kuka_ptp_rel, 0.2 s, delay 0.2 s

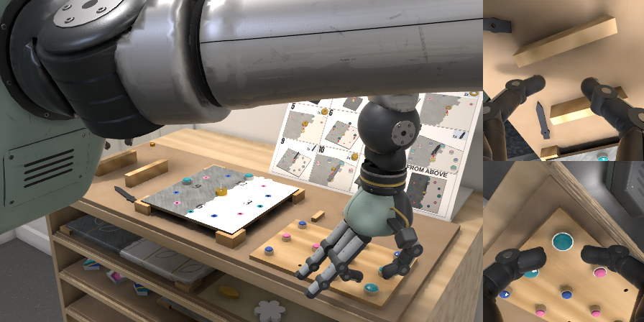R joints 118 73 -131 127 -74 -1 3, 384 -368 44, 0 0 -100, -74 67 0, 29, tips 0 -24 129, 23 101 131, 0 23 130, -23 99 132. L joints 119 51 -128 110 -70 12 -60, 494 312 92, 0 0 -100, 91 -42 0, 33, tips 0 26 145, 23 -101 131, 0 -25 147, -23 -102 129. Torso joints 706. Base. Camera -210 -577 465, 75 56 -36, 59 -80 -1

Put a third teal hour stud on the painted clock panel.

R: PTP_REL {A1 -1.09, A2 -0.26, A3 -0.26, A4 -0.41, A5 1.00, A6 -0.80, A7 -0.23}
R: GRIP(29.4)
L: GRIP(33.0)
